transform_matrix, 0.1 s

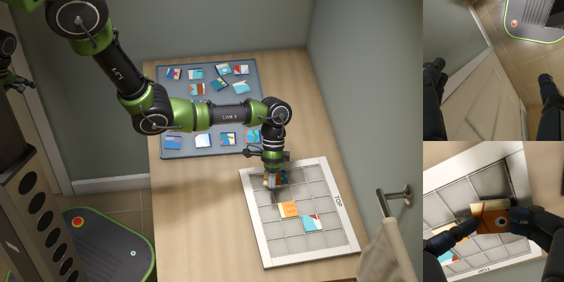R 346 -577 855, 9 -3 -100, 91 41 7, 38, tips 0 -28 129, 12 27 130, -12 27 131. L 157 225 915, 21 1 -98, -98 -5 -21, 126, tips 0 75 145, 12 -74 147, -12 -74 147. Base. Camera -559 -908 2253, 53 31 -79, 51 -86 0
right matrix: -0.409 0.908 0.090 0.346 0.911 0.412 -0.026 -0.577 -0.061 0.071 -0.996 0.855; gripper: 0.038; thumb: 0.000 -0.028 0.129; index: 0.012 0.027 0.130; middle: -0.012 0.027 0.131
left matrix: 0.052 -0.976 0.209 0.157 -0.999 -0.051 0.013 0.225 -0.002 -0.210 -0.978 0.915; gripper: 0.126; thumb: 0.000 0.075 0.145; index: 0.012 -0.074 0.147; middle: -0.012 -0.074 0.147
base: 0.000 0.000 0.000

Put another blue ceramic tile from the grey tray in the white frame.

right matrix: -0.644 0.765 0.015 0.331 0.765 0.644 -0.011 -0.620 -0.018 0.004 -1.000 0.842; gripper: 0.023; thumb: 0.000 -0.022 0.127; index: 0.012 0.022 0.129; middle: -0.012 0.023 0.129
left matrix: 0.052 -0.977 0.209 0.156 -0.999 -0.051 0.013 0.225 -0.002 -0.209 -0.978 0.915
